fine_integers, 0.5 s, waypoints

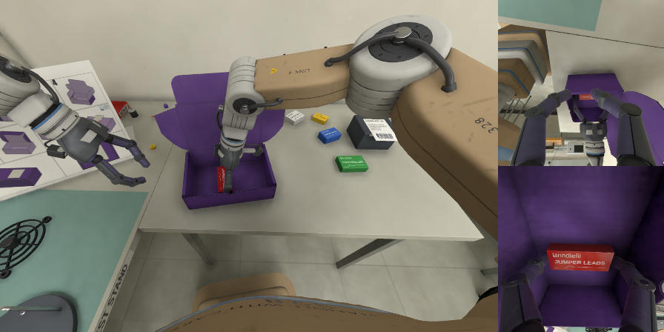R 434 17 823, 0 24 -97, -100 0 0, 98, tips 0 -58 146, 0 56 147. L 399 199 941, 0 -42 -91, 100 0 0, 30, tips 0 24 146, 0 -23 147. Base. Head -9 50. Camera 107 -10 1273, 63 -10 -77, -15 -99 0
43428,1740,82260,-20923,20909,2545,9752,0,-5772,14580,0,5640,14666,39887,19909,94054,19749,19812,-4392,2987,0,2380,14632,0,-2267,14676,0,0,0,-1502,8810

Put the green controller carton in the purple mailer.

43355,1590,82179,-20921,20910,2543,9763,0,-5744,14583,0,5679,14661,39890,19860,94064,19755,19819,-4385,3016,0,2377,14637,0,-2304,14686,30,-19,8,-1317,8759
